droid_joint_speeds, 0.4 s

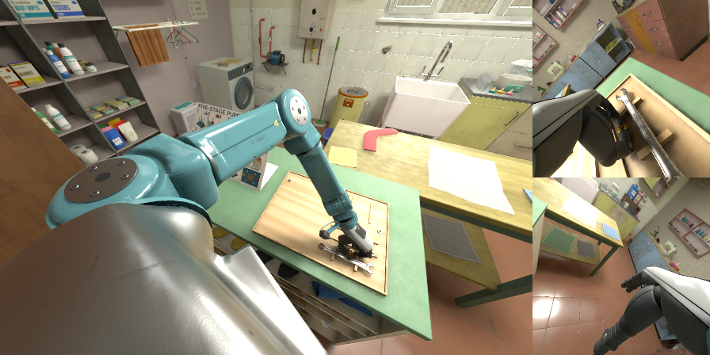R joints 94 102 -82 129 -110 69 -135, 371 -450 1142, 0 0 -100, 97 -24 0, 96, tips 15 -12 123, 21 106 124, 4 106 125. L joints 95 20 -144 87 29 1 66, 463 91 864, 0 0 -100, -43 90 1, 4, tips 18 -32 106, 18 -60 108, 6 -43 66. Torso joints 399. Base. Head 53 45. Camera 89 65 1459, 43 57 -70, 80 -60 0

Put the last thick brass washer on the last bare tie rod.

[0.00, 0.00, 0.00, 0.00, 0.00, 0.00, 0.00, 0.00, 0.000, 0.000, 0.000, 0.000, 0.000, 0.000, 0.000, 0.000, 0.000, 0.48, 0.24, -0.08, 0.57, 0.12, -0.23, 0.09, 1.00, 0.000, 0.000, 0.000, 0.000, 0.000, 0.000, 0.000, -0.003, -0.006, 0.000, 0.000, 0.000, 0.000, 0.00, 0.00]
